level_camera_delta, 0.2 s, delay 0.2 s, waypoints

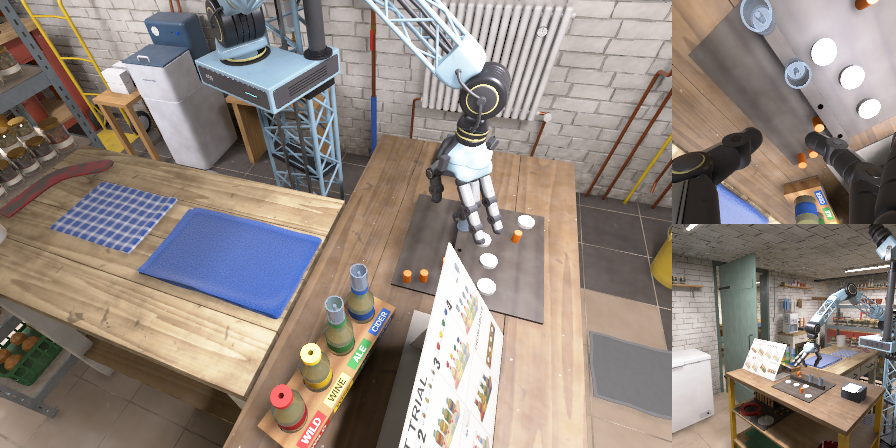R 214 630 616, -11 99 -6, 51 1 -86, 48, tips 0 -37 176, 30 122 159, 0 35 178, -30 125 157. Base. Camera 776, -6 74 67, 100 8 0

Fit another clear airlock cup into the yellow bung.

R558522518498497502501t500501500i500503497m500500500r500499500 B500500500
